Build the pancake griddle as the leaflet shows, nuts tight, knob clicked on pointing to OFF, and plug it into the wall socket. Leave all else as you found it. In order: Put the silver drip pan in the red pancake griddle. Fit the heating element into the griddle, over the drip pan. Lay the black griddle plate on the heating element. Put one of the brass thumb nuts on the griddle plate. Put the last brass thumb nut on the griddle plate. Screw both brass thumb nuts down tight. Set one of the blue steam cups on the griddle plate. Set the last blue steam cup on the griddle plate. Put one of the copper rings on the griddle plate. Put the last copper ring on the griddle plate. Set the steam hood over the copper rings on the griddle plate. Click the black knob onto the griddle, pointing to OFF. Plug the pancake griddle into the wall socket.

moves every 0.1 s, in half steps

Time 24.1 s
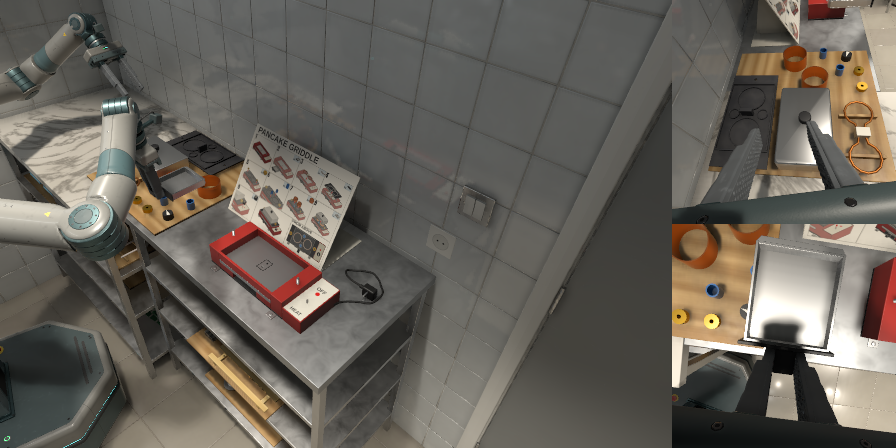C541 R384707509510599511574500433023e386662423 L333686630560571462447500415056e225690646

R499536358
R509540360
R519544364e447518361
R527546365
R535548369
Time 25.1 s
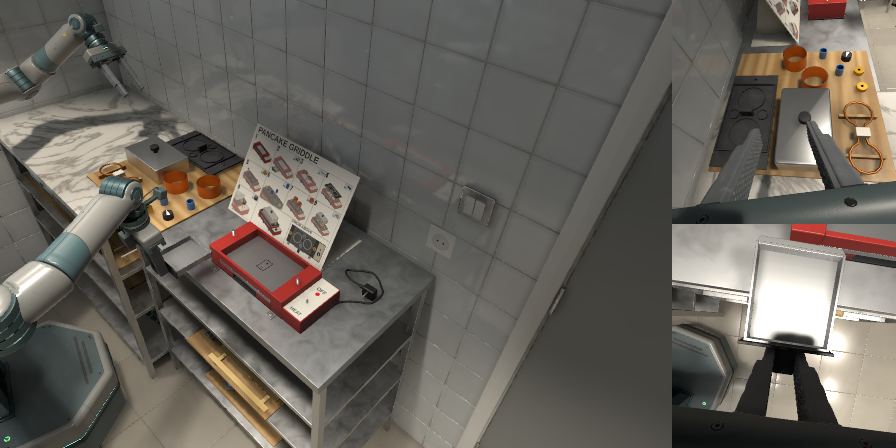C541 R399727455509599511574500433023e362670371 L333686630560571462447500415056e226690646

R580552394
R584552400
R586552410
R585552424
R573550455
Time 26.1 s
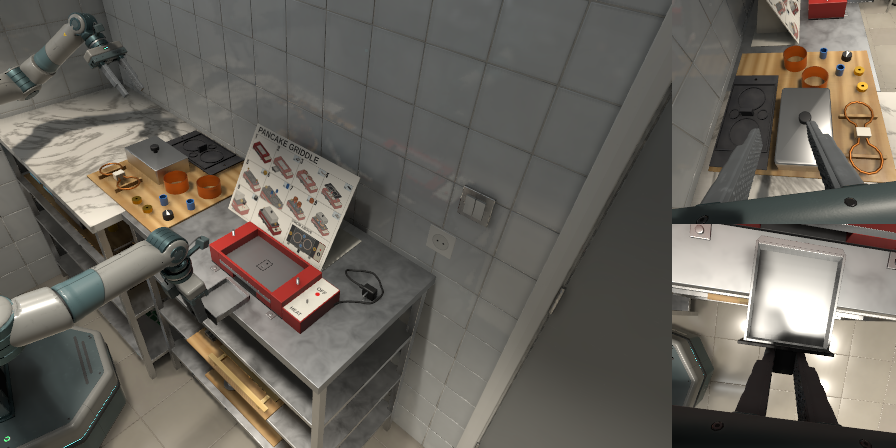C541 R424746437510599510574500432023e359673368 L333686630560571463447500415056e226690646

hold
hold
hold
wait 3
R496496504 L496498502
hold
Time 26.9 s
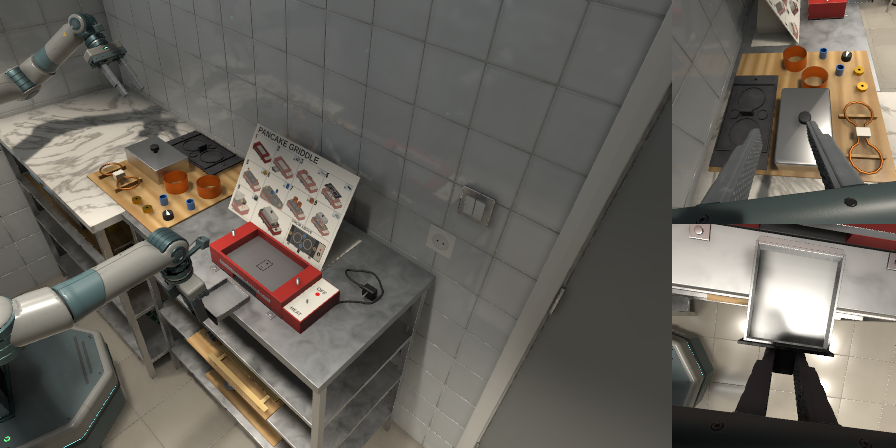C541 R424746437510599510574500432023e359673369 L333686630560571463447500415056e226690646

hold
hold
R498496500
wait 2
R502496502
R504496506
R510494512500502500500
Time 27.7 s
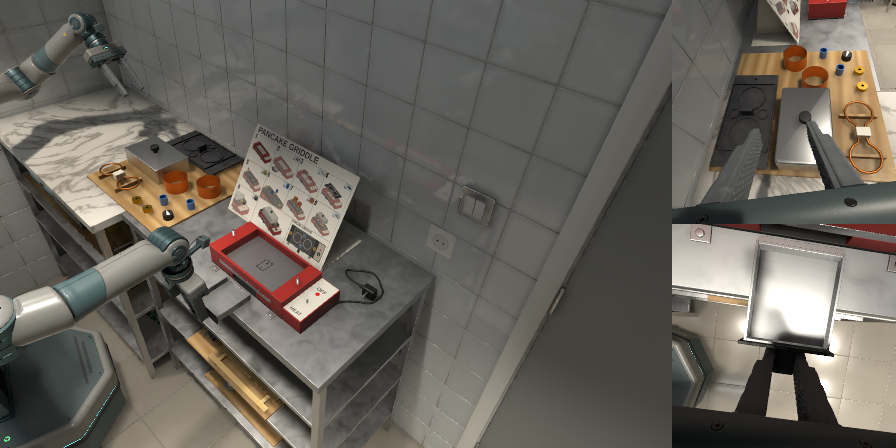C541 R425746438510599510574500432023e359674369 L333686630560571463447500415056e225690646

R512494516
R516496518
R514496518
R512496516
R508496512
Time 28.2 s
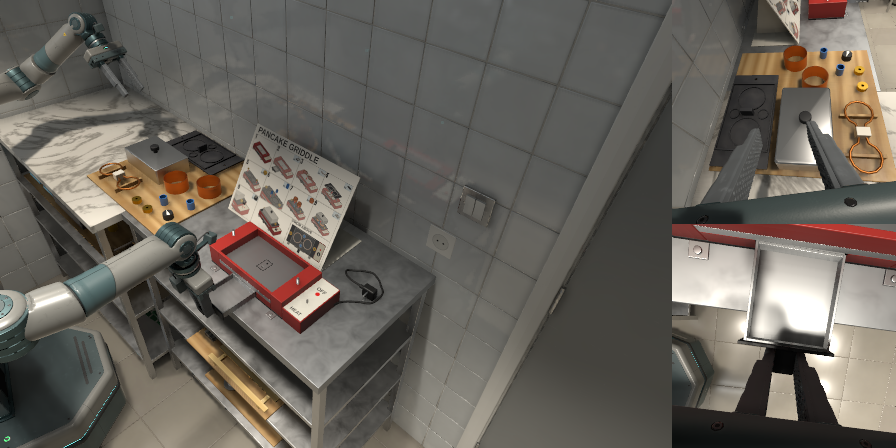C541 R428745441509599510573500432023e363675373 L333686630560571463447500415056e226690646

L496498500
hold
hold
R504496508
R510496514
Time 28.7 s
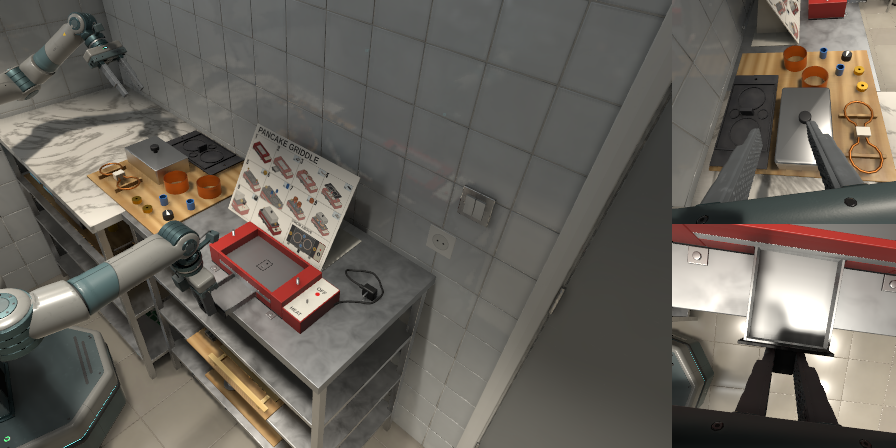C541 R429745443509599510573500432023e363675374 L333686630560571463447500415056e225690646

R523496528
R531498535
R539498545
R543498549502500498500e537506555
R543496549
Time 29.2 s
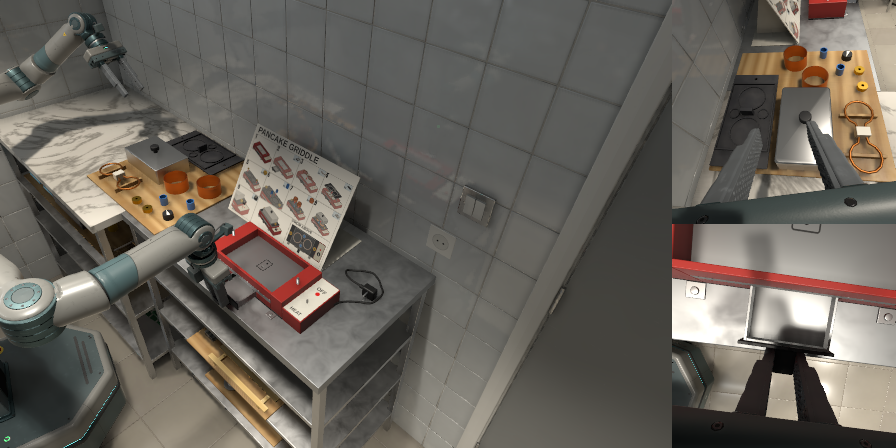C541 R437746451509599510573500432023e369677382 L333686630560571463447500415056e225690646

R543496549
R539496545
R535496541
R527496531
R520496524
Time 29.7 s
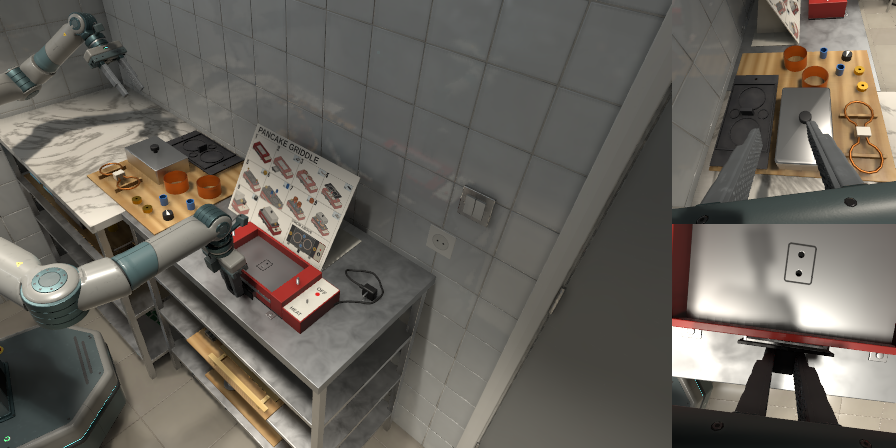C541 R445746459510599510573500432023e375678393 L333686630560571463447500415056e225690646

R512496516
R508496510
hold
hold
hold
hold
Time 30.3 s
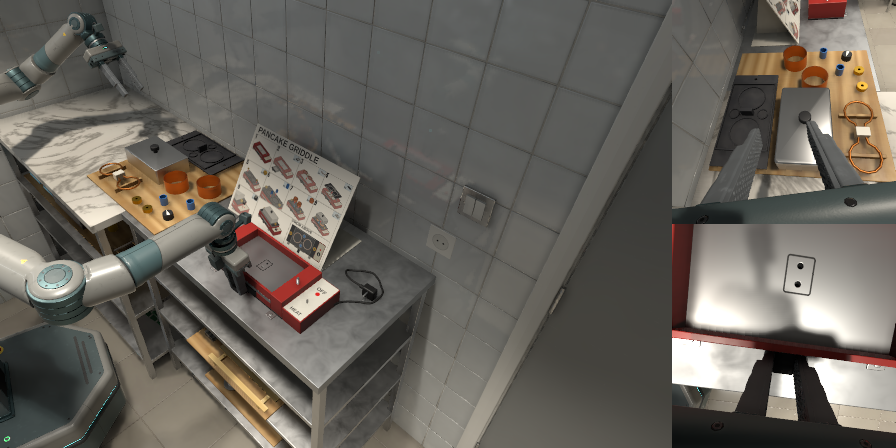C541 R446745461510599510574500432023e377678396 L333686630560571463447500415056e225690646

R498498500500500498500
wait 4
R498496500
hold
hold
R498498500500500500512
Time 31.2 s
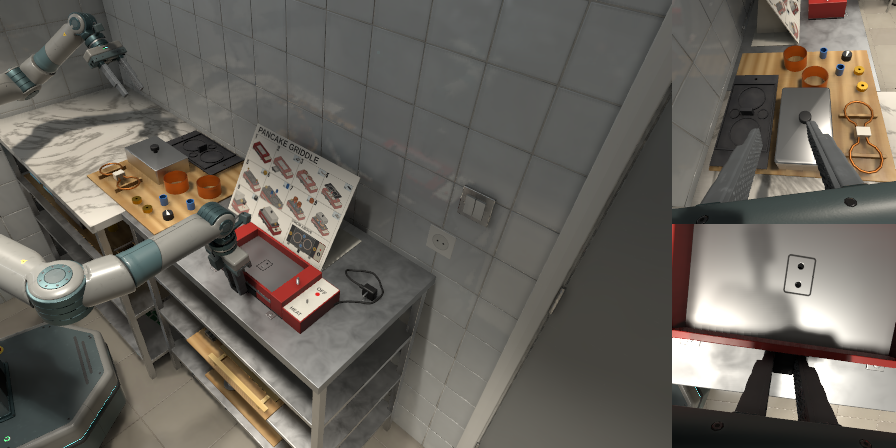C541 R446746461510599510574499433023e377678396 L333686630560571463447500415056e225690646

hold
hold
hold
R498496498
R498486500500502500500
R496472500
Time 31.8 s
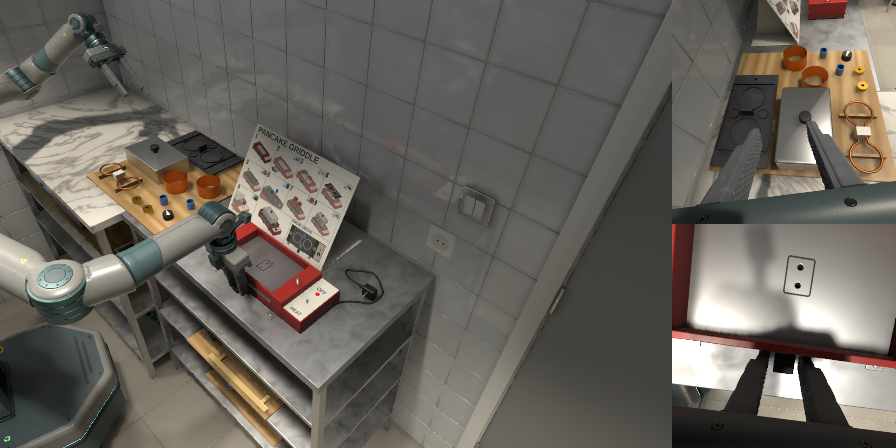C541 R446745461510599510574499432035e377678396 L333686630560571463447500415056e225690646

R492448498
R482428494502498500500
R460412489504494500500
R434410489504488498521
R408418500506482496500
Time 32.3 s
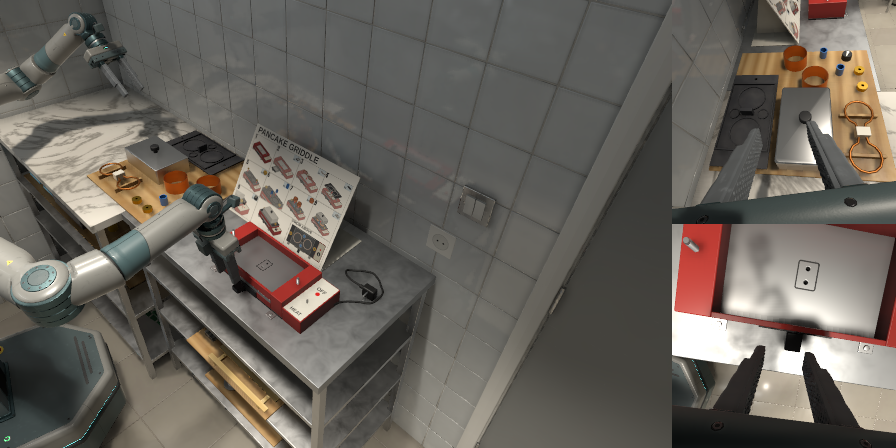C541 R439729460511599512576500435056e375673391 L333686630560571462447500415056e225690646

R390430516506478496500
R381446538506476496500
R379460556508474496500
R379474572508474496500
R384482582510472498500
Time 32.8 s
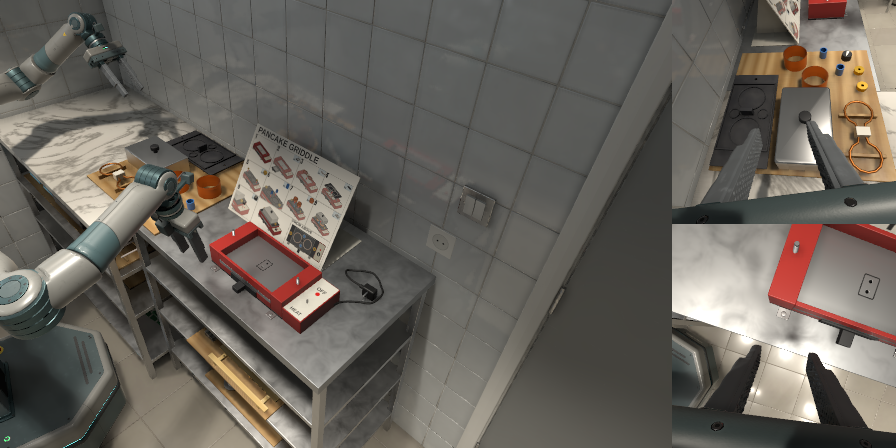C541 R418720467512598518585499448056e369671382 L333686630560571462447500415056e226690646

R386490592510472498500e512496518
R390494598512470498500e517500526
R392498602512468498500
R394500604512468498500
R398504606512468498500
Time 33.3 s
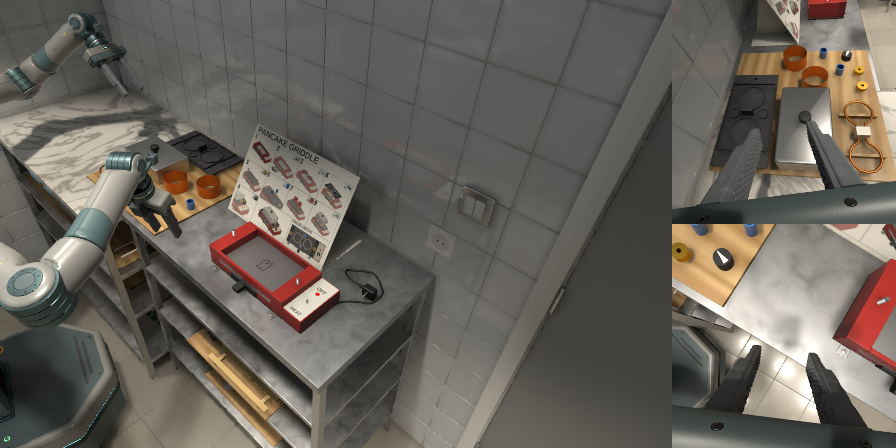C541 R396719487510596527594499467056e373671387 L333686631560571462447500415056e225690646

R400506610514466498500
R402508610514466498500
R404508612514464500500e536518579
R406508612514464500500e534520585
R406508614516462500500e532520589
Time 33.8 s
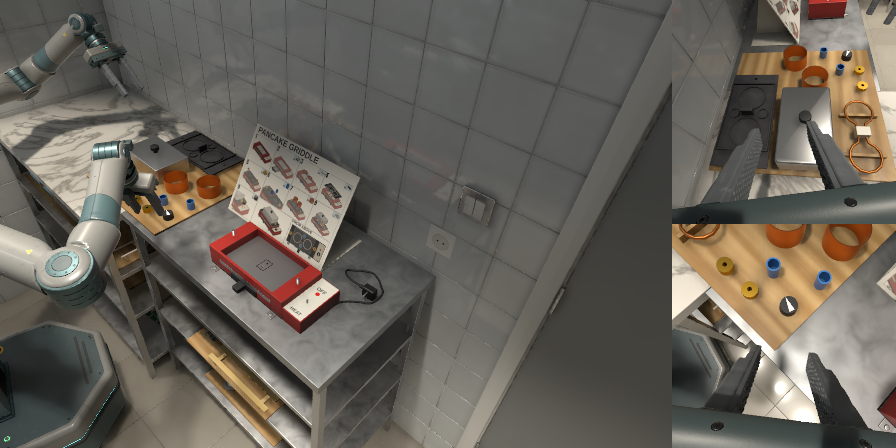C541 R374721513503592539600500494056e380675402 L333686631560571463447500415056e225690646

R408508614516462502500
R408510614516460502500
R410510616516458504500
R410510618518458504500
R412510616518458504500
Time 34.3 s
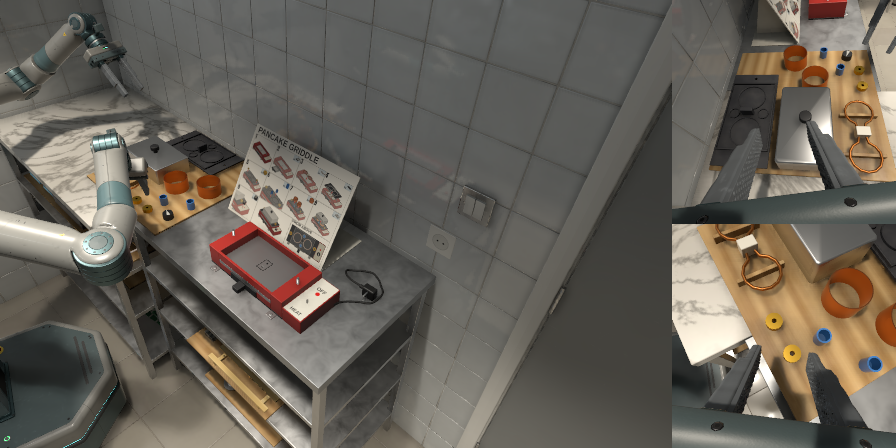C541 R355724538488587548597501523056e385681423 L333686631560571463447500415056e225690646

R414508616518458506500e506534610
R416508616518456506500
R418506616516456508500
R418506614516456508500
R420504612516456510500
